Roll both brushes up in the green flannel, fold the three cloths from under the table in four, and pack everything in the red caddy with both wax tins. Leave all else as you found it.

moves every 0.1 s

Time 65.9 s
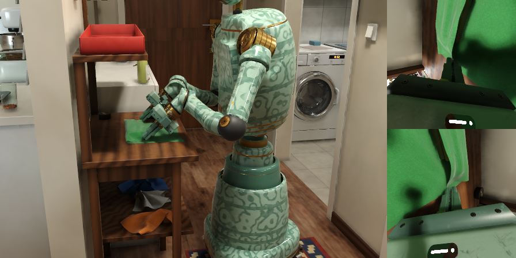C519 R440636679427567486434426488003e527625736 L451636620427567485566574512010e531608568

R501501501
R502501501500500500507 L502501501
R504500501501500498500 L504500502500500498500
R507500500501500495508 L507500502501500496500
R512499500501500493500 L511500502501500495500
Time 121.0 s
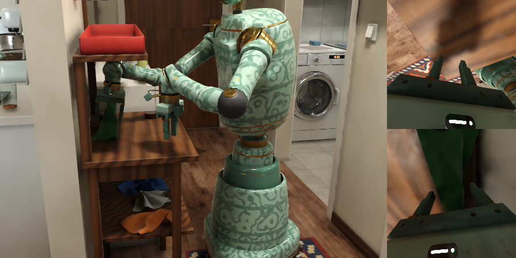C519 R409628652483599497403483481084e476589695 L478627598500600500549500587039e528582546

R502495497499501507503
R502495496498500507500
R502496496498500508500
R501496496498500508500
R502496496499500508500
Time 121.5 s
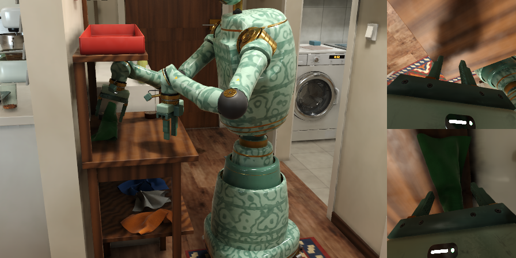C519 R410625650470595494407469482087e480595696 L478627598500600500549500587039e528583546

R502496496499500508500
R502496497498500508500
R503496499498500507500
R505496502499500505500
R509496503499500504500
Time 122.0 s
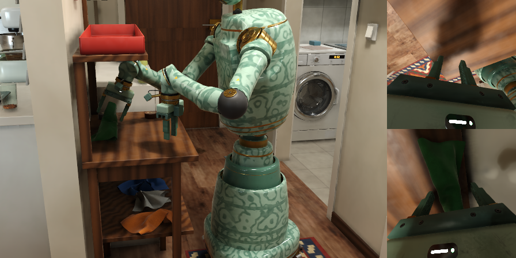C519 R412623649458591492411458483087e485600697 L478627598500600500549500587039e528582546

R514496503499500504500e506511510
R518496504500500503500
R520496505500500503500
R521498505499500503500
R520498506499500503500
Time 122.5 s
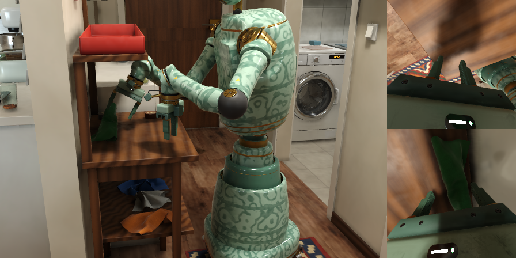C519 R422620651452587491414452484087e490607702 L478627598500600500549500587039e528582546

R519499506500500503500
R517499505500500502500
R515500506500500501500e503507510
R513500507500500501500e502505511
R512501508e503505511
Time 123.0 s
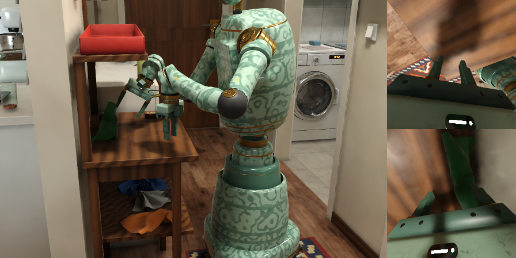C519 R430620655449586491416448483087e494612708 L478627598500600500549500587039e528583546

R511500508e503505509
R511501508500500501500e503505509
R509501509e503505510
R508501509e502504510
R508501508e502503509
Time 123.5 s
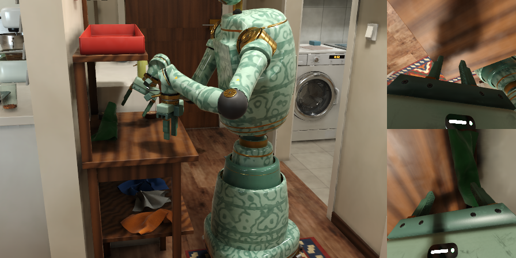C519 R435619659448585490417447483087e496615712 L478627598500600500549500587039e528583546

R507501507500501501500e502503508
R506501506
R504502504
hold
R500501501
hold
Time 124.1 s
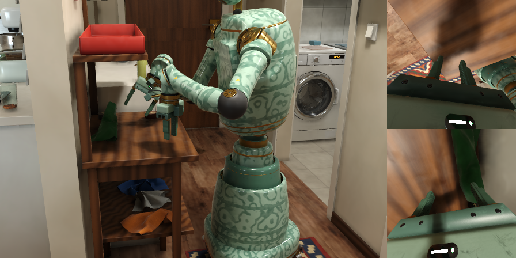C519 R437619661447585491417447484087e498616715 L478627598500600500549500587039e528583546

hold
hold
R492503507500500499470
R484505513500500498460
R480507515500499498460
R479507513500499499460
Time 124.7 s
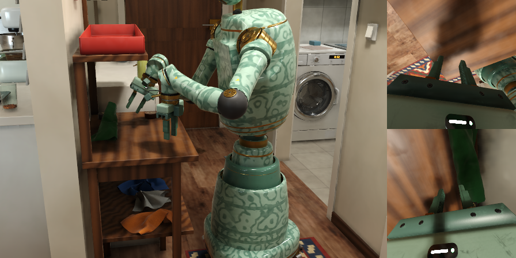C519 R431621665449586491416449484034e497616716 L478627598500600500549500587039e528583546

R478507510500500499466
R478506508500500499500e491495501
R477506506
R478506505
R486505502
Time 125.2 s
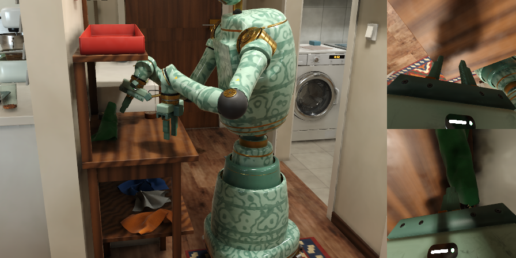C519 R419624669451587490415450483000e493614716 L478627598500600500549500587039e528583546

hold
hold
hold
hold
hold
R500500500
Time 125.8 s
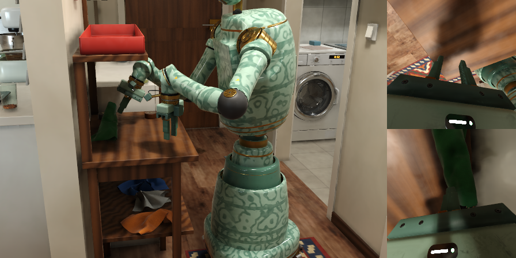C519 R418624669451586490415450483000e493613715 L478627598500600500549500587039e528583546

R498500500
R497501500
R497501500
R497501499
R497501499
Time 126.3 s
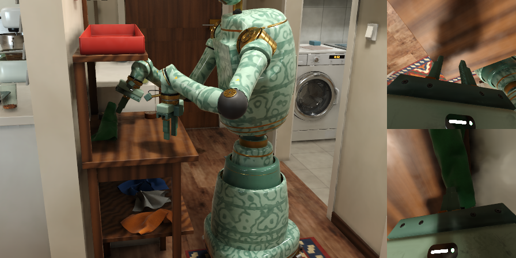C519 R417624669451587490415450483000e493613714 L478627598500600500549500587039e528583546

R497501499
R496500500
R496500500
R496501499
R496501499
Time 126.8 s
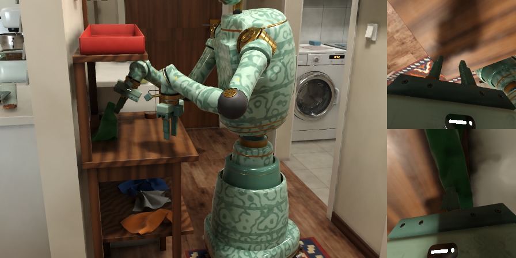C519 R414624669451587490415450483000e492612713 L478627598500600500549500587039e528583546

R496501499
R496501500
R496501500
R496501499
R497501499
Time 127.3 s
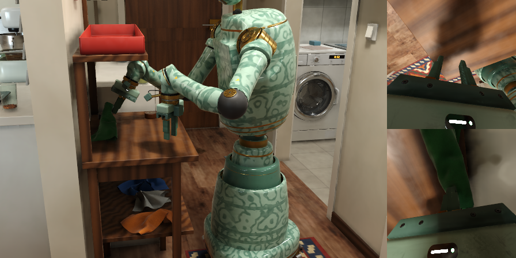C519 R412624668451587490415450484000e491611712 L478627598500600500549500587039e528583546

R498501500
R498500500
hold
hold
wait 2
L494500504499503501497
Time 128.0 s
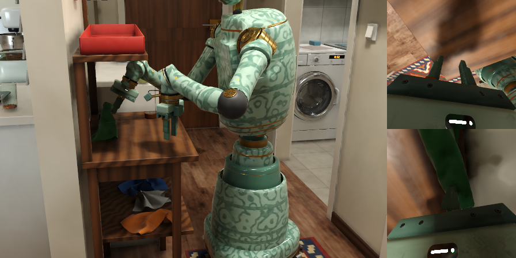C519 R411624668451586490415450484000e490611712 L478627598500600500549500587039e528583546

L488499509499506502491
L484499512499509503500
L482499514499510503493
L479498515498511503500
L477498516498512504492
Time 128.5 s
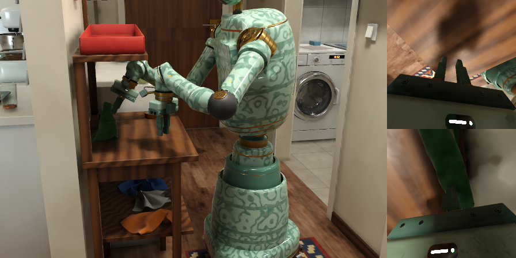C519 R411624668451586490415450484000e490611712 L470626604495600498562504579023e520585552

L475499517498513504500
L474499518498513505494
L472499519498514505500e481509523
L471499519498515505492e482509524
L471500519497515505500e482508524
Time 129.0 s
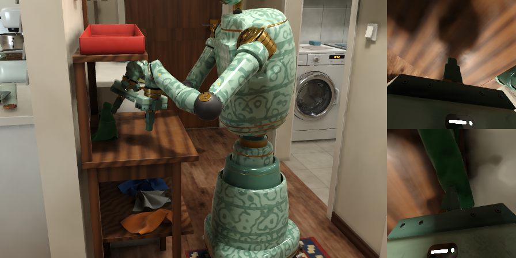C519 R411624668451586490415450483000e490611712 L455625613487599497579512561000e510589563

L471500519497514505500e482507524
L470501520497512505500
L470501520497510506500
L470501519497509506500
L470501518497509506500
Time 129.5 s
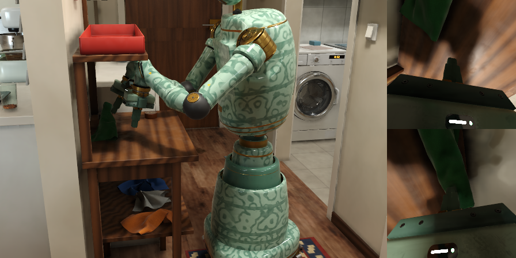C519 R411624668451586490415450484000e490611712 L440626623478597495588522542000e501592576

L471502518496509506500
L472502518496508506500
L473502516497507505500
L475503515498507505500
L477503514498507505500
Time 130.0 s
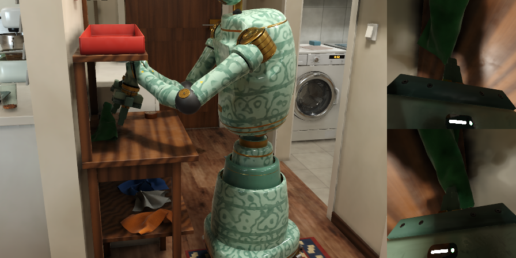C519 R411624668451586490415450484000e490611712 L425626632469595493591531527000e494591588

L479503512497507505500
L481502511498506504500
L484502509499504503500
L491502505499502502500
hold
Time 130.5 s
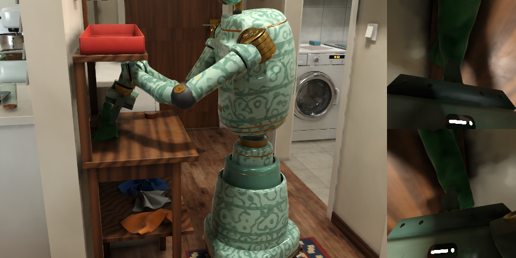C519 R411624668451586490415450484000e490611712 L416627637464593493591537518000e490588594

hold
hold
hold
L500501501
L499501501
L499502500
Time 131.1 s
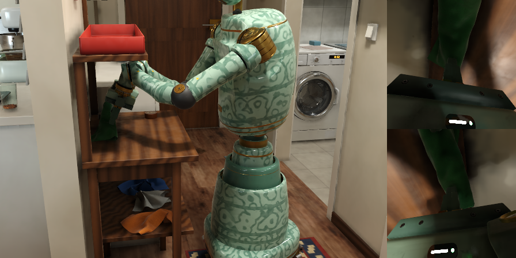C519 R411624668451586490415450484000e490611712 L416627637463593493591537517000e490588594

L499502500
L499502500
L499502501
L499502501
L499502500
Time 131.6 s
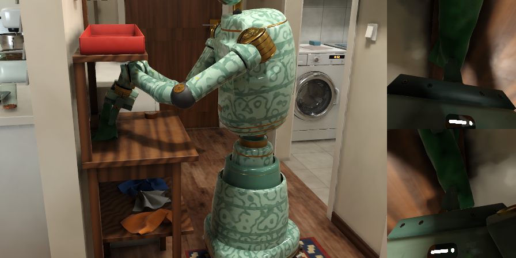C519 R411624668451586490415450484000e490611712 L415628638463593493591537518000e490588595

L499502500
L499502500
L499503501501501501500
hold
L500503499500500500500
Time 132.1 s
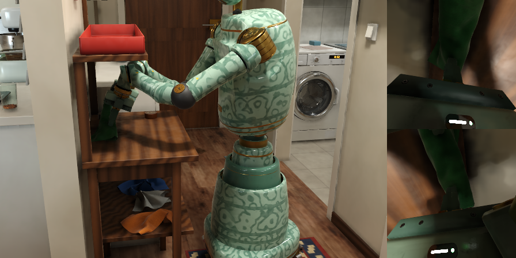C519 R411624668451586490415450484000e490611712 L415629638463593494591538517000e490588595

L500503500
hold
L501503500
L501503500
L501503500
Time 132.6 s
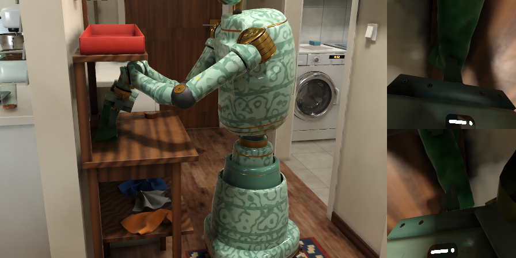C519 R411624668451586490415450484000e490611712 L415630638463593493591538517000e491589595

L500503500
L500503500
L501504500
L501504500
hold
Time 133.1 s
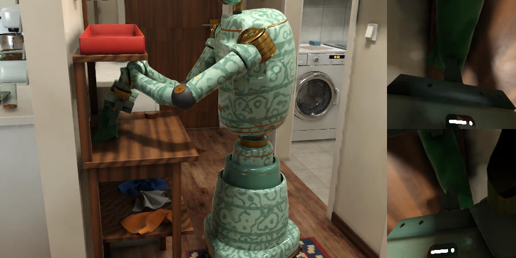C519 R411624668451586490415450484000e490611712 L415631638463593493591538517000e491589595

L500505500
L500501500
hold
hold
hold
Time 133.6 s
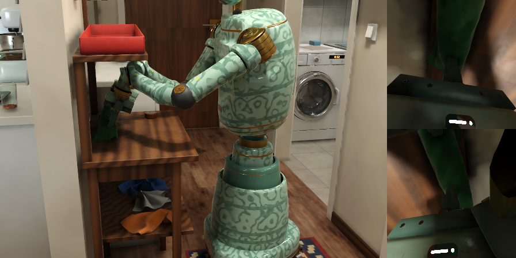C519 R411624668451587490415450484000e490611712 L415631638463593493591538517000e491589595

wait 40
L501502500
hold
L501503500
hold
hold
hold
hold
hold
hold
hold
hold
hold
R499501500
R497501499
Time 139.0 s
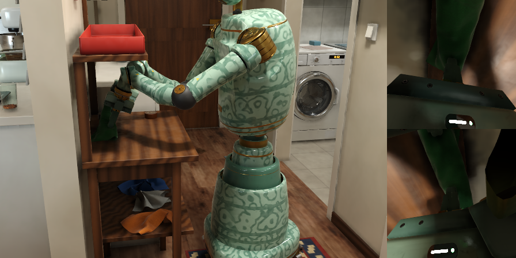C519 R411624668451586490415450484000e490611712 L415631638463593493591538517000e491589595

R496501499 L500503500
R497502499
R497502500
R497502499
R497501499
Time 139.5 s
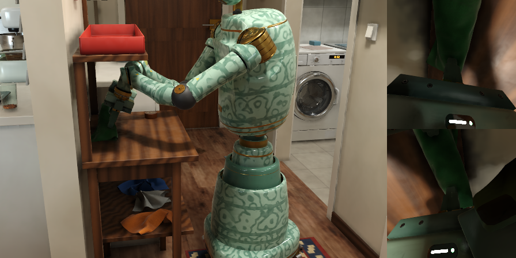C519 R409625668451587490415450484000e489610711 L415631638463593493591538517000e491589595

R497501499
R497501500
R497502499
R496502499
R496501499
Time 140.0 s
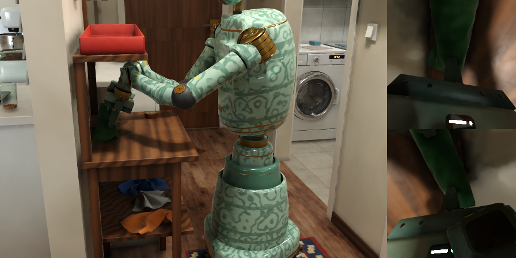C519 R408625668451587490415450484000e489609710 L415631638463593493591538517000e491589595

R496501500
R497501500
hold
hold
hold
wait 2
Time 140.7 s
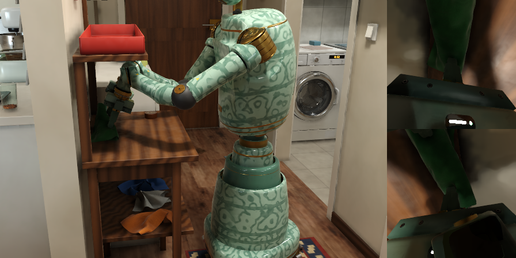C519 R406625667451586490415450484000e488609709 L415631638463593493591538517000e491589595

R503498500500500502500
R505495501499500504500
R505492501499500506500
R503490500499501507500
R500487499498501508500
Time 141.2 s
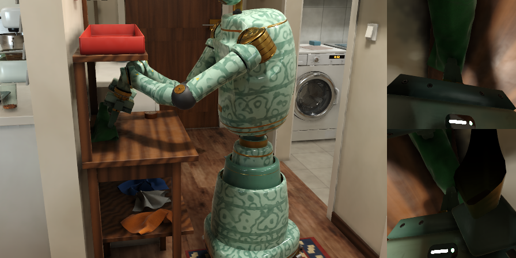C519 R408622668444582490419443484000e491611710 L415631638463593493591538517000e491589595

R496484497498500509500e502501501
R491487496499500508500e499499500
R488491495499500507500
R486497495
R486500495
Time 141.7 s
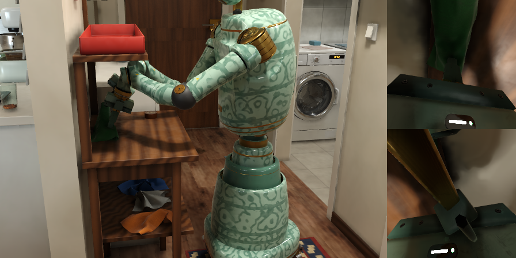C519 R403616666435575488427433486000e491610709 L415631638463593493591538517000e491589595

R486502495
R488502495
R493501497
R498501499
hold
hold
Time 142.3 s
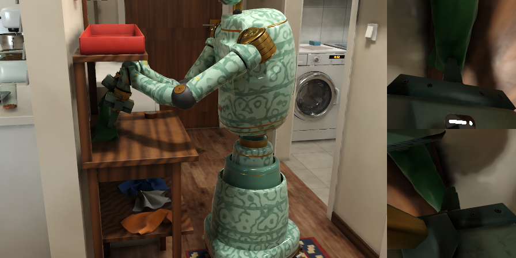C519 R398616664435575488427433486000e489608706 L415631638463593493591538517000e491589595

hold
R500502500
hold
R500503500
R500503500
R500504500
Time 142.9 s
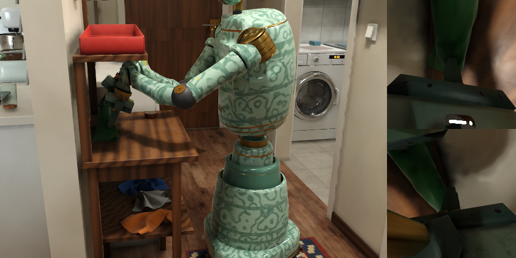C519 R398617664434575488427433486000e489608706 L415631638463593493591538517000e491589595

R500504500
R500504500
R500503500
R500504500
R500504500
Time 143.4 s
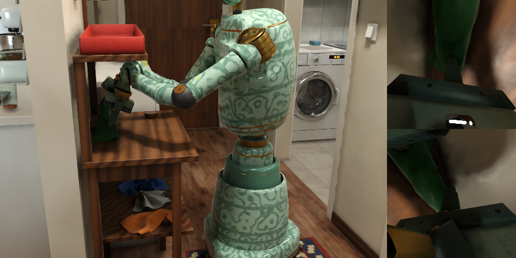C519 R398619664435575488427433486000e489608706 L415631638463593493591538517000e491589595

R500504500
R500504500
R500504500
R500504500
R500504500
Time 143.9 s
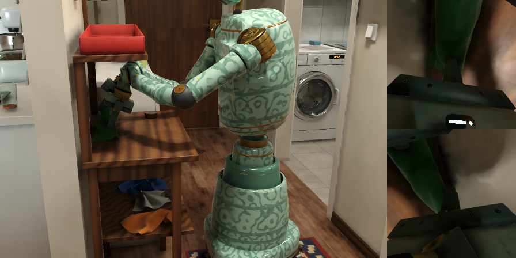C519 R398620664435575488427433486000e490609706 L415631638463593493591538517000e491589595

R500505500
R500505500
R500504500
R500504500
R500504500
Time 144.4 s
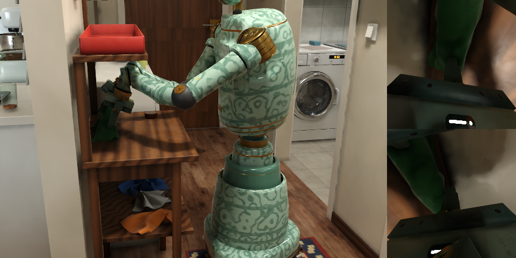C519 R398622664435575488427433486000e491609706 L415631638463593493591538517000e491589595

R500504500
R500504500
R500504500e499501503
R500504500e499501504
R500504500
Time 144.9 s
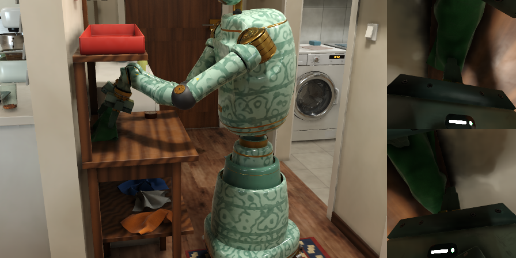C519 R398624664434574488427433486000e491610707 L415631638463593493591538517000e491589595

hold
R500503500
R500502500
hold
hold
R500500500
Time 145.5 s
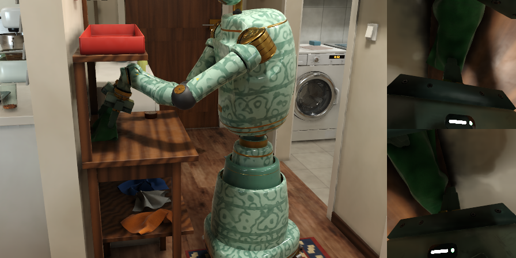C519 R398624664435575488427433486000e491610707 L415631638463593493591538517000e491589595

R498496500 L501499501502500499500
R497491500 L502496502504501499500
R498487501500500501500 L501494503505501499500
R500484502 L502494504506501499500
R504481504 L502495505507501499500
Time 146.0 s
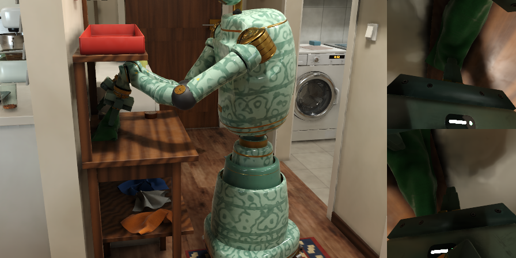C519 R397618664434574488427433486000e489608706 L415628639464593501592535519000e491589594

R509481505 L501497505508501499500
R514487506500500499500e499501508 L501500505508501498500
R517494506500500498500e501503509 L501500506509502498500
R520499507500500497500e504506509 L501500507509502499500
R523502507501500497500e505507509 L501500507509502499500
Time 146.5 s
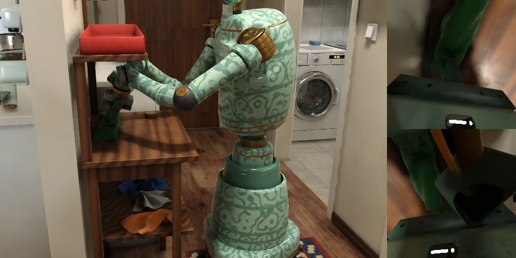C519 R404613667435575487426434486000e490610710 L416628642467593515593529521000e492590592

R525503507501500496500e506507510 L501500507509502499500
R525504506501500496500e506506510 L501500507509501499500
R525506505501500494500 L500500507509501499500
R523509505502500493500 L500500508509502499500
R520512504502500492500 L500500508509502499500
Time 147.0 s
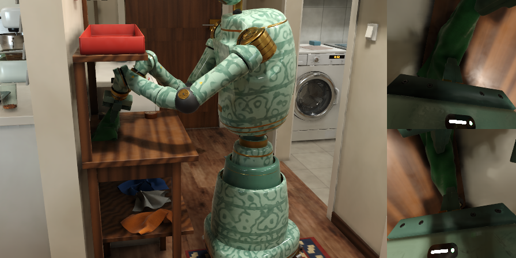C519 R417615670442581489421441485000e493613715 L416627646470590531594524523000e493591592

R517515504502500491500 L500500507508501499500
R511516502501500491500 L500500507507501499500
R505516501501500492500 L499501507506501499500
R500515499501500493500 L499501506506501499500
R498514499501500495500e494497500 L500501505505501499500
